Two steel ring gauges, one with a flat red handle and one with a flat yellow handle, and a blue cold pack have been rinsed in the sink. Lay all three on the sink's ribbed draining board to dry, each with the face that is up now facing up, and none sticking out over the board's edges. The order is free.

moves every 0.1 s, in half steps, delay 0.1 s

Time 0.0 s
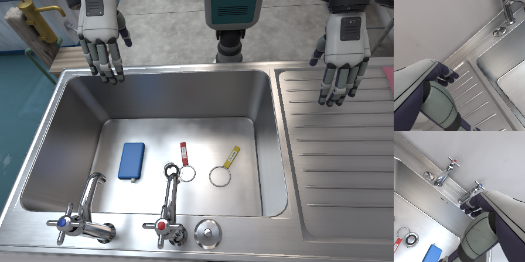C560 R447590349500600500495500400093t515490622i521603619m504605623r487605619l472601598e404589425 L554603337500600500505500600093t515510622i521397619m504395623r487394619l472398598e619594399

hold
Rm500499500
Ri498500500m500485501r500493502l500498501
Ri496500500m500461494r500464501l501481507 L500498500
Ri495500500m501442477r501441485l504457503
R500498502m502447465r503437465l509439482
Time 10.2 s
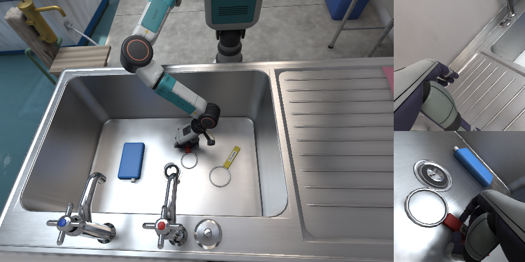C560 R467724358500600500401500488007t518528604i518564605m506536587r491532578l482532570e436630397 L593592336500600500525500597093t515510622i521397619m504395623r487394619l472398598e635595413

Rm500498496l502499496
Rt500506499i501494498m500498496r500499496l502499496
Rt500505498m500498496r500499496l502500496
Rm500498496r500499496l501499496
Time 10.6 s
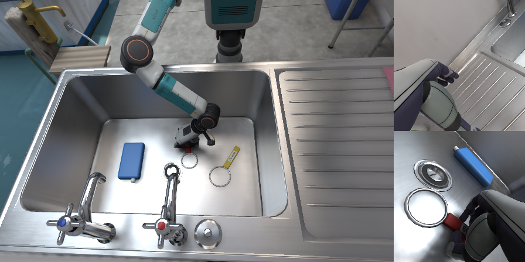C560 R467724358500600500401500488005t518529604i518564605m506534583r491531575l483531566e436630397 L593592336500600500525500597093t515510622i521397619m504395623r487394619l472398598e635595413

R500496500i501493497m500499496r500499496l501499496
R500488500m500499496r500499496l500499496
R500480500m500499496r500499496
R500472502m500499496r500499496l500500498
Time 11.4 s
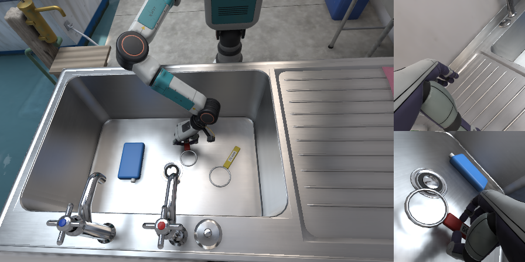C560 R467715357500600500401500488003t518530605i518564605m507531574r492528567l483531558e433625397 L593593336500600500525500597093t515510622i521397619m504395623r487394619l472398598e635595413

R500472500
Rm500501498r500501498l501500500
hold
hold
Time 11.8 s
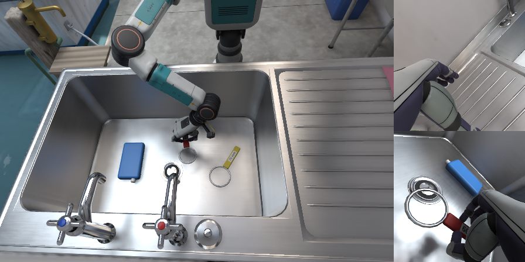C560 R467709357500600500401500488003t518530605i518564605m507532571r492528565l483531557e432621397 L593593336500600500525500597093t515510622i521397619m504395623r487394619l472398598e635595413

hold
R510482502500494500500
R522462501500484500500
R534444501500476500500
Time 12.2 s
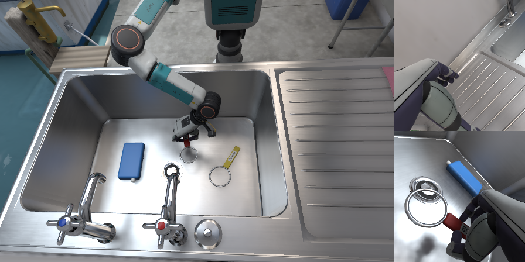C560 R468708358500600500401500486003t518530605i518564605m507532570r492529565l483531556e432620397 L593593336500600500525500597093t515510622i521397619m504395623r487394619l472398598e635595413

R542434501500470500500
R548426499500466500500e508450494
R552420501500464500500e512444494
R554416500500464500500e514446496
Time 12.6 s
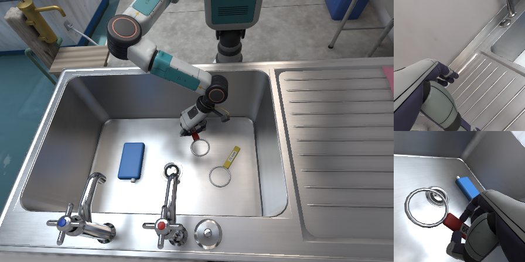C560 R478692357500600500408500462003t518530605i518564605m507532570r492529565l483531556e433612396 L593593336500600500525500597093t515510622i521397619m504395623r487394619l472398598e634595413

R552416501500462500500e508450500
R552418501500462500500e512450500
R552418501500464500500e512450502
R554418500500464500500e512448504
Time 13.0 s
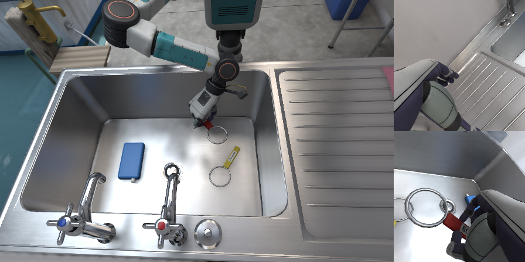C560 R490674357500600500422500437003t518530605i518564605m507532570r492529565l483531556e435600395 L593593336500600500525500597093t515510622i521397619m504395623r487394619l472398598e634596413

R554418500500462500500
R556426498502462500500
R562432496500462500500
R568440496500462500500
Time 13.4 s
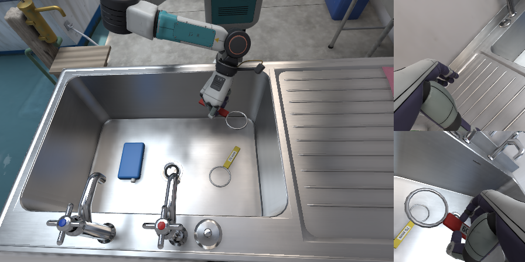C560 R502657357500600500443500418003t518530605i518564605m507532570r492529565l483531556e438590396 L593593336500600500525500597093t515510622i521397619m504395623r487394619l472398598e634596413

R572448496500464498500e532470497
R578460494500464498500
R584468492500462500500
R590478489500462500500
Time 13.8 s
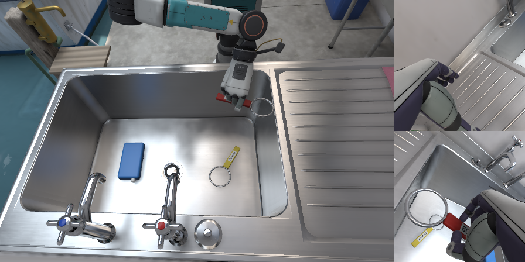C560 R519647356500600500469500405003t518530605i518564605m507532570r492529565l483531556e445584395 L593592336500600500525500597093t515510622i521397619m504395623r487394619l472398598e634595413

R594486487500462498500e556498486
R598492487500464498500
R602496487498464500500
R604500485498462498500
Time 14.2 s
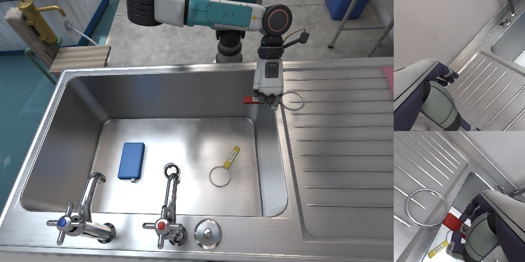C560 R540644353499600501497501400003t518530605i518564605m507532570r492529565l483531556e458584392 L593593336500600500525500597093t515510622i521397619m504395623r487394619l472398598e634595413

R604500485500462498500e564516490
R602502485500462498500e570518492
R602506485498464498500e568536492
R596516487500466498500e568566488
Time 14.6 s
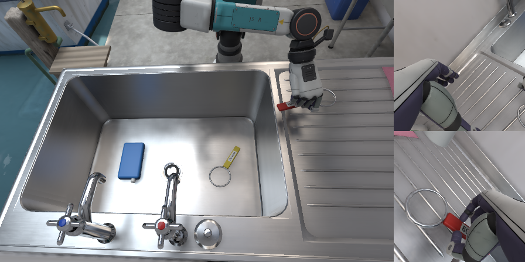C560 R563645350500600500526500403003t518530605i518564605m507532570r492529565l483531556e473587390 L593592336500600500525500597093t515510622i521397619m504395623r487394619l472398598e635595413

R584524488500470500500e560574492
R558532490498478500500e544554497
R534536495498488498500e526534499
R512532498e508520500
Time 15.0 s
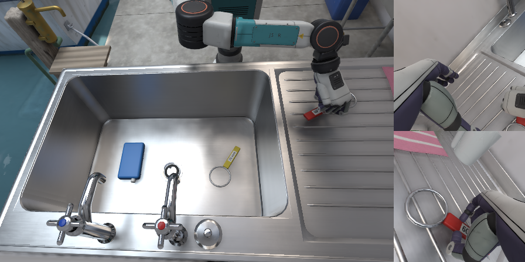C560 R579650348499600500545500411003t518530605i518564605m507532570r492529565l483531556e486600388 L593593336500600500525500597093t515510622i521397619m504395623r487394619l472398598e634596413

R502520498
hold
R498502502
hold
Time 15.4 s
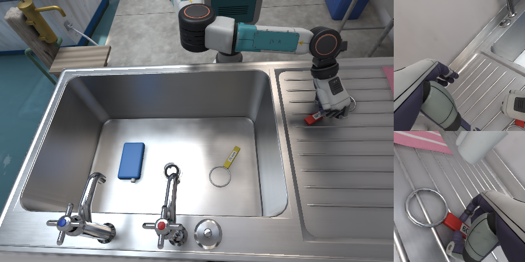C560 R580654347500600500545500411003t518530604i518564605m507532570r492529565l483531556e488603388 L593593336500600500525500597093t515510622i521397619m504395623r487394619l472398598e635595413

hold
Rt500503499i501495498
Rt500501499i500498499
Rt500499500i500501500r500499500
Rr500500501
Rt500499500i500501500r500500499
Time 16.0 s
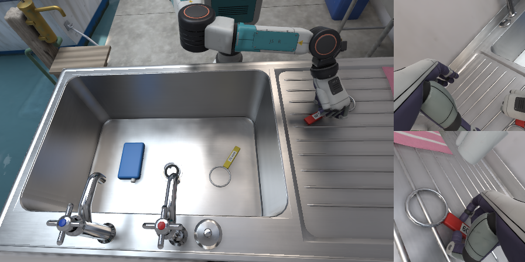C560 R580654347500600500545500411004t518530604i518565605m507532570r492529565l483531556e487603388 L593593336500600500525500597093t515510622i521397619m504395623r487394619l472398598e635595413

Rt500498500i500501500r500501499
Rt499496500i499504501r500500499
R500500500t499492502i499509501m500501505r500500503l500499503
Rt499493501i498512500m500502510r499501507l499500505
Rt500496500i499512500m500502511r499501506l499501510
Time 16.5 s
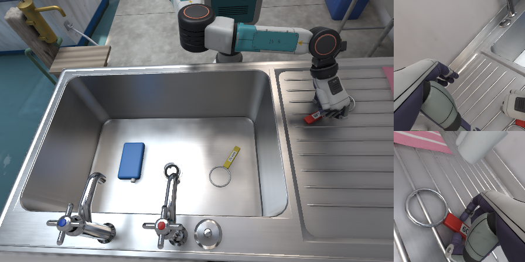C560 R580654347500600500545500411008t517526604i518567605m507532570r492529565l483531557e487603388 L593593336500600500525500597093t515510622i521397619m504395623r487394619l472398598e635595413

Ri499509500m500503510l499501509
R500500500500498500500m500502507r500502506l500501505
Rt500502500i500498500m500502505r500502505l500501506
Rt500505499i501493499m500499500r500501501l501501502
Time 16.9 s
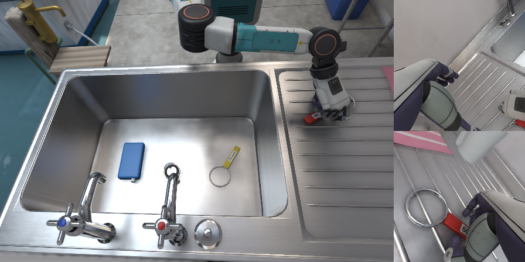C560 R580654347500600500546500411021t517521605i516579605m507535583r492530573l482531566e487603388 L593593336500600500525500597093t515510622i521397619m504395623r487394619l472398598e635595413

Rt500506499i501491499m500498496r500499496l501500497
Rr500499496l502499496
Rt500496501i500501501m500501503r500500502l500501502
Rm500501503r499501503l500500505
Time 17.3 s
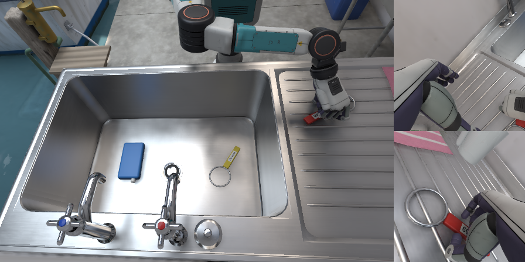C560 R580654347500600500546500411011t517526604i517572604m507534582r492530573l483531565e487603388 L593593336500600500525500597093t515510622i521397619m504395623r487394619l472398598e635595413

Rl500500504
Ri499502501m500502502r500500502l500501502
Ri499502501r500500501l500501502
R500498502
R500486502
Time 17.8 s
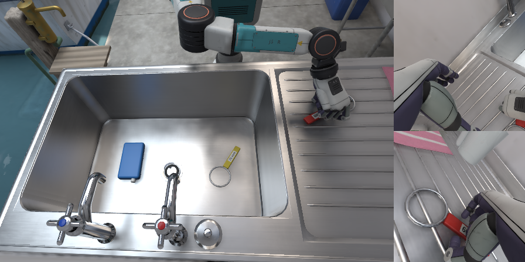C560 R580654347500600500546500411018t517521605i517574605m507536586r491531578l482532569e487603388 L593593336500600500525500597093t515510622i521397619m504395623r487394619l472398598e635595413

R498472500
R484458500
R464452503500496502500i500499500
R432460504498492504500e432474496
